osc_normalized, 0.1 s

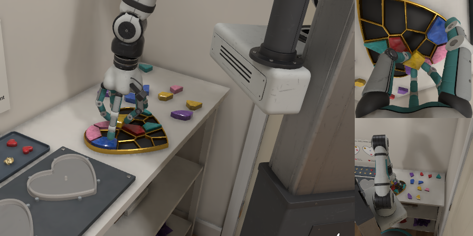R 280 393 54, 6 5 -100, 60 80 8, 33, tips 0 -24 146, 93 -31 143, 16 21 146, -14 19 147, -94 -30 143. Base. Camera -563 519 535, 83 -29 -48, -26 -96 12

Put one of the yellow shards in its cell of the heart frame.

[-0.038, 0.038, -0.008, 0.006, -0.013, 0.072, 0.77, 0.000, 0.000, 0.000, 0.000, 0.000, 0.000, 0.000, 0.000, 0.000, 0.000, 0.000, 0.000, 0.000, 0.000, 0.000, 0.000, 0.000, 0.000]
